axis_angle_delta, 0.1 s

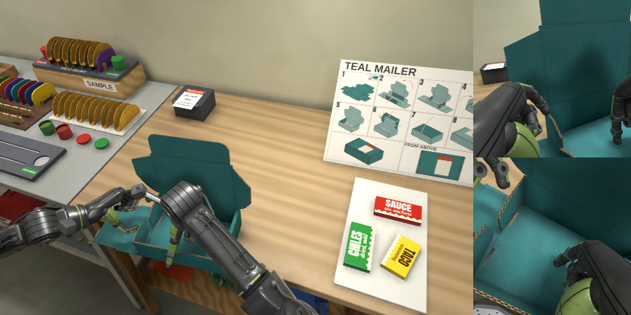R 428 -1 877, -40 17 -90, 91 8 -40, 69, tips 15 -13 123, 15 98 125, 6 44 74, -10 41 66, -22 39 59. L 465 120 909, 30 -63 -72, -92 0 -39, 40, tips 15 -9 116, 15 -84 117, 6 -44 75, -10 -40 66, -22 -40 59. Base. Camera 96 -328 1580, 65 31 -69, 36 -93 -7

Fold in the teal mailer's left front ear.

right position: -0.8 0.0 -1.2; rotation: -0.10 0.99 0.13 3.5; gripper: 6.6; thumb: 0.0 0.1 0.0; index: 0.2 -0.6 0.2; middle: 0.0 0.0 0.0; ring: 0.0 0.0 -0.1; little: 0.0 0.0 0.0
left position: 0.6 -3.0 0.0; rotation: 0.87 -0.08 0.49 2.0; gripper: 4.0; thumb: 0.0 0.0 0.0; index: 0.0 0.0 0.0; middle: 0.0 0.0 0.0; ring: -0.1 0.0 0.1; little: 0.0 0.0 0.0
base: 0.0 0.0 0.0
